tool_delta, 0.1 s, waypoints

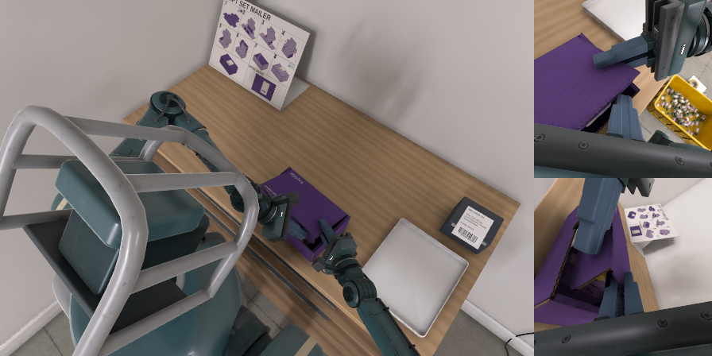R 138 849 395, -30 23 93, 26 -91 31, 6. L 77 847 371, 67 73 -14, -20 0 -98, 0. Base. Camera 1811, -1 84 55, 100 2 0

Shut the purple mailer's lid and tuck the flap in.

R506485500494502489494 L486507506498499504501 B500500500
